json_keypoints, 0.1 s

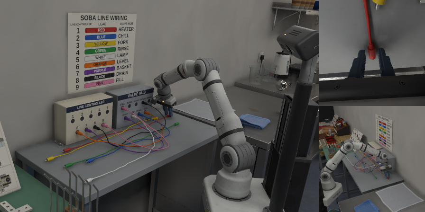R 322 -587 21, -26 -32 -91, 76 -65 1, 23. Base. Camera 436 1271 681, -3 -95 -32, -100 0 9
{"arm": {"points": [353.8, -549.3, 130.8, 306.0, -573.5, 21.3, 338.5, -601.1, 21.5]}, "base": [0.0, 0.0, 0.000]}

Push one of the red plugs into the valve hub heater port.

{"arm": {"points": [353.7, -549.2, 125.6, 306.1, -573.5, 16.1, 338.6, -601.1, 16.3]}, "base": [0.0, -0.1, 0.000]}
